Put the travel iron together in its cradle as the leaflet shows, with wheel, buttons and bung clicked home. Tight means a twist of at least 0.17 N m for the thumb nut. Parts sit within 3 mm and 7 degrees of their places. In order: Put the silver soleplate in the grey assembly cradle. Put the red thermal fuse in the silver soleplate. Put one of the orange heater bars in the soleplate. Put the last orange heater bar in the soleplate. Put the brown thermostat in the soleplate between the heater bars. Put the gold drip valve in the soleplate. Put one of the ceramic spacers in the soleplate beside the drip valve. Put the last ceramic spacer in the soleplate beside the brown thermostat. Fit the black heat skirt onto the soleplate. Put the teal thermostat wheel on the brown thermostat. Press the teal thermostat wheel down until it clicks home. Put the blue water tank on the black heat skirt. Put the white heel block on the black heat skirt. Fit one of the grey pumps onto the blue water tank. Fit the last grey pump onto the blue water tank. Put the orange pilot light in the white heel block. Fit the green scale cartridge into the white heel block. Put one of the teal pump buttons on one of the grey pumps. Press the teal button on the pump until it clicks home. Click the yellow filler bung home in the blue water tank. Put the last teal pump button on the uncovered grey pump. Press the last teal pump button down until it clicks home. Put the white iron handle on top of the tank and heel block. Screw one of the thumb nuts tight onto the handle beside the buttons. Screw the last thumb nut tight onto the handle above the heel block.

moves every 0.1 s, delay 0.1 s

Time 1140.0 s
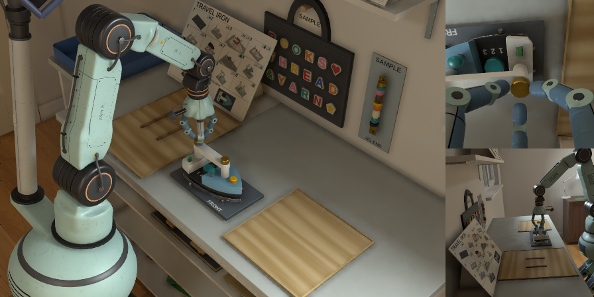C539 R485782614501600501488499599032t500475647i520512646m480511647e435670562

hold
R499499499i499500500
R497496499
R497496499500500501500
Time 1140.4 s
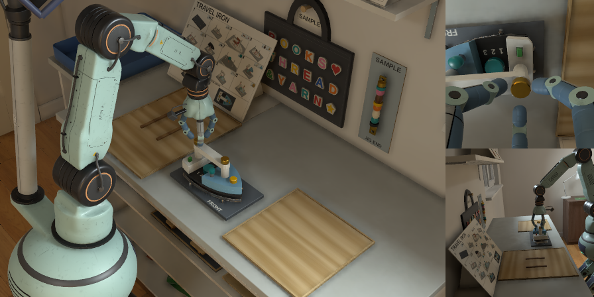C539 R485781614501600501488499599034t500475646i522512647m479512647e435669561

hold
hold
R500500500
hold
hold
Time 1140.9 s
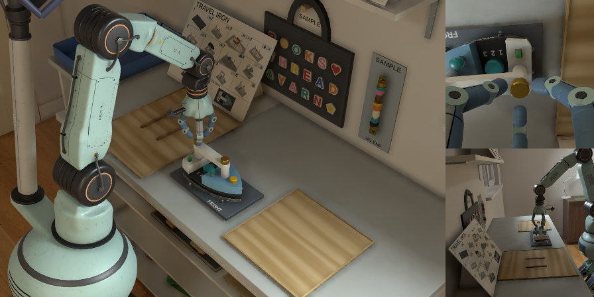C539 R484780614500600501488499599033t500475646i521512647m479512647e435669561

hold
R500502500499500500500
R499503499
hold
R500501500
